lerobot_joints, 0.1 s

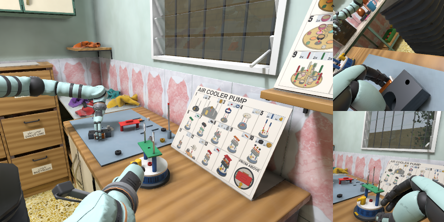R joints -19 64 26 116 141 -54 -3, 379 -345 164, 13 74 -66, 90 19 39, 12, tips 13 27 104, 18 52 106, 4 52 105. L joints 69 55 -67 65 151 -97 -67, 521 250 27, 0 0 -100, 39 92 0, 78, tips 13 6 104, 18 -84 105, 4 -84 106. Torso joints 247. Base. Camera 217 -728 464, 56 77 -32, 81 -59 -1
{"right_j1.pos": -18.9, "right_j2.pos": 64.2, "right_j3.pos": 25.9, "right_j4.pos": 116.5, "right_j5.pos": 141.2, "right_j6.pos": -54.1, "right_j7.pos": -3.4, "right_grip.pos": 15, "right_thumb_x.pos": 12.6, "right_thumb_y.pos": 27.0, "right_thumb_z.pos": 104.5, "right_index_x.pos": 17.6, "right_index_y.pos": 51.7, "right_index_z.pos": 105.6, "right_middle_x.pos": 3.6, "right_middle_y.pos": 51.6, "right_middle_z.pos": 105.3, "left_j1.pos": 68.7, "left_j2.pos": 55.5, "left_j3.pos": -66.6, "left_j4.pos": 65.3, "left_j5.pos": 151.0, "left_j6.pos": -96.7, "left_j7.pos": -67.3, "left_grip.pos": 97, "left_thumb_x.pos": 12.8, "left_thumb_y.pos": 6.4, "left_thumb_z.pos": 104.5, "left_index_x.pos": 18.1, "left_index_y.pos": -84.4, "left_index_z.pos": 105.5, "left_middle_x.pos": 3.6, "left_middle_y.pos": -84.2, "left_middle_z.pos": 105.7, "t1.pos": 247.2, "forward.pos": 0.0, "left.pos": 0.0, "turn_left.pos": 0.0}

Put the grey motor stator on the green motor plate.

{"right_j1.pos": -18.9, "right_j2.pos": 64.2, "right_j3.pos": 25.9, "right_j4.pos": 116.5, "right_j5.pos": 141.1, "right_j6.pos": -54.1, "right_j7.pos": -3.4, "right_grip.pos": 15, "right_thumb_x.pos": 12.2, "right_thumb_y.pos": 26.8, "right_thumb_z.pos": 104.1, "right_index_x.pos": 17.6, "right_index_y.pos": 51.1, "right_index_z.pos": 105.4, "right_middle_x.pos": 3.6, "right_middle_y.pos": 51.8, "right_middle_z.pos": 105.3, "left_j1.pos": 68.7, "left_j2.pos": 55.5, "left_j3.pos": -66.6, "left_j4.pos": 65.4, "left_j5.pos": 151.0, "left_j6.pos": -96.7, "left_j7.pos": -67.3, "left_grip.pos": 86, "left_thumb_x.pos": 12.8, "left_thumb_y.pos": 1.4, "left_thumb_z.pos": 104.5, "left_index_x.pos": 18.1, "left_index_y.pos": -79.4, "left_index_z.pos": 105.4, "left_middle_x.pos": 3.6, "left_middle_y.pos": -80.2, "left_middle_z.pos": 105.8, "t1.pos": 247.2, "forward.pos": -0.1, "left.pos": -0.1, "turn_left.pos": 0.0}
